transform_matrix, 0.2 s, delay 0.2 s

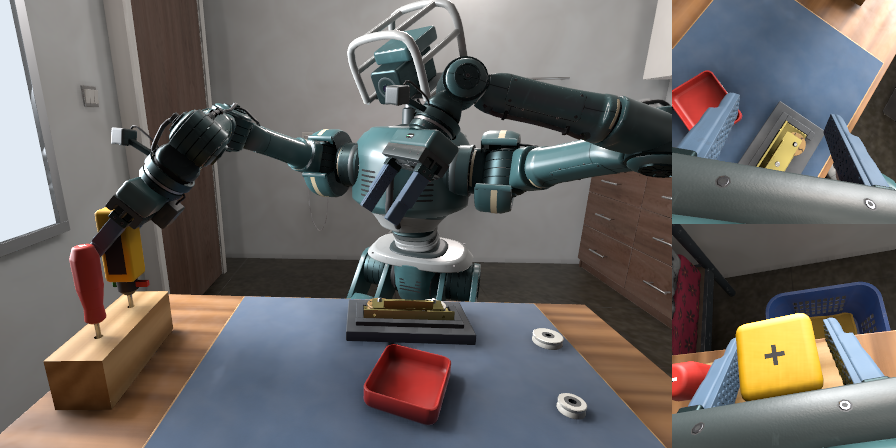R 649 -253 973, 33 -62 -71, -88 -48 1, 68. L 456 95 1021, 42 -40 -82, -69 -72 0, 76. Base. Camera 966 289 1147, -85 -45 -27, -46 89 -1
right matrix: 0.344 -0.878 0.333 0.649 -0.623 -0.479 -0.618 -0.253 0.702 0.005 -0.712 0.973; gripper: 0.068
left matrix: 0.588 -0.694 0.415 0.456 -0.569 -0.720 -0.398 0.095 0.575 -0.002 -0.818 1.021; gripper: 0.076
base: 0.000 0.000 0.000

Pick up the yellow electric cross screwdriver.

right matrix: 0.350 -0.874 0.338 0.649 -0.620 -0.487 -0.615 -0.253 0.702 0.005 -0.712 0.974; gripper: 0.029
left matrix: 0.588 -0.694 0.415 0.456 -0.569 -0.720 -0.398 0.095 0.576 -0.002 -0.818 1.021
